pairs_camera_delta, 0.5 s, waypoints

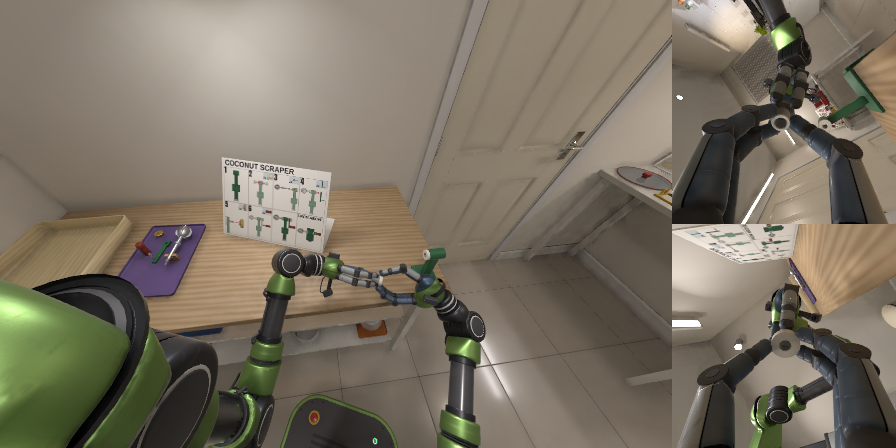R 129 154 607, -96 -20 19, -14 95 29, 25, tips 0 -21 146, 12 21 147, -12 20 147. L 100 149 618, 95 20 -23, 23 1 97, 10, tips 0 13 145, 12 -15 146, -12 -13 146. Base. Head 16 46. Camera 1550, 0 -69 -72

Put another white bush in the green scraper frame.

R: position x=+0 y=+0 z=+0 grip=-17 thumb thumb_x=+0 thumb_y=+9 thumb_z=-4 index index_x=+0 index_y=-9 index_z=-3 middle middle_x=+0 middle_y=-7 middle_z=-3 | L: position x=-1 y=+0 z=+0 rotation rx=+0.5 ry=+0.0 rz=+0.0 grip=-10 thumb thumb_x=+0 thumb_y=-4 thumb_z=-1 index index_x=+0 index_y=+4 index_z=-1 middle middle_x=+0 middle_y=+3 middle_z=-1 | base forward=+0 left=+0 turn_left=+0.0 | head pan=-0.1 tilt=+0.0
